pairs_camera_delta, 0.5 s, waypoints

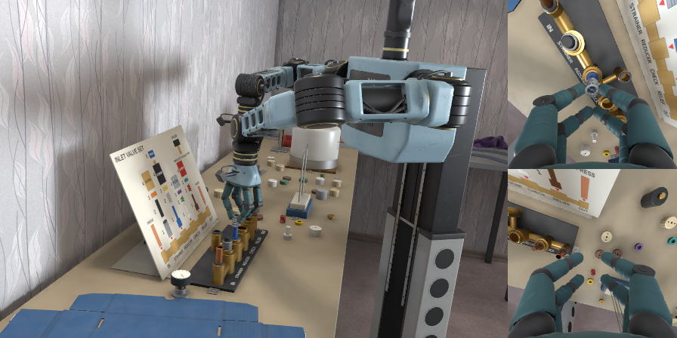R -28 -29 1476, -7 97 25, -12 -26 96, 23, tips 19 -20 131, 19 20 131, -19 20 131, -19 -20 131. L -32 114 1230, -7 97 25, -73 -22 65, 14, tips 18 14 131, 19 -15 131, -19 -6 128, -19 8 128. Base. Camera 1348, 7 -96 -25

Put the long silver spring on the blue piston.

R: position x=+1 y=+0 z=+0 rotation rx=+0.1 ry=+0.0 rz=+0.0 grip=+1 thumb thumb_x=+0 thumb_y=+0 thumb_z=+0 index index_x=+0 index_y=+0 index_z=+0 middle middle_x=+0 middle_y=+0 middle_z=+0 ring ring_x=+0 ring_y=-1 ring_z=+1 | L: position x=-1 y=+15 z=+4 rotation rx=+0.5 ry=+0.1 rz=+0.1 grip=-14 thumb thumb_x=+0 thumb_y=-5 thumb_z=-2 index index_x=+0 index_y=+10 index_z=-4 middle middle_x=+0 middle_y=-1 middle_z=+0 ring ring_x=+0 ring_y=+1 ring_z=+0 | base forward=+0 left=+0 turn_left=+0.0
